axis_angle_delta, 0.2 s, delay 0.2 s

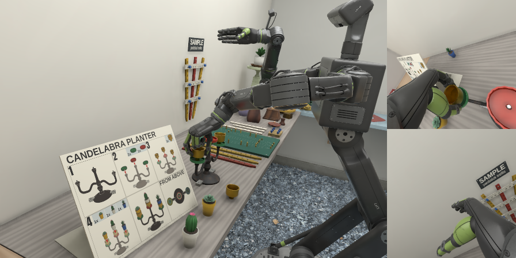R 505 -121 570, 62 75 -23, 78 -61 13, 96, tips 15 -12 123, 21 106 124, 4 106 125, -13 107 122, -28 104 102. L 507 277 152, 0 1 -100, -89 -46 0, 40, tips 16 -15 124, 24 -70 125, 6 -70 125, -10 -40 62, -21 -39 56. Base. Camera 296 1258 545, 22 -93 -29, -96 -26 9

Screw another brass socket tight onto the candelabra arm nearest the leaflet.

right position: 0.0 0.0 0.0
left position: -0.1 -0.2 -0.1; rotation: -0.01 0.01 -1.00 42.2; gripper: 2.4; thumb: 0.1 -2.4 -0.5; index: -0.2 1.5 -0.4; middle: -0.1 1.2 -0.4; ring: 0.0 0.0 -0.4; little: 0.0 -0.1 -0.3
base: 0.0 0.0 0.0
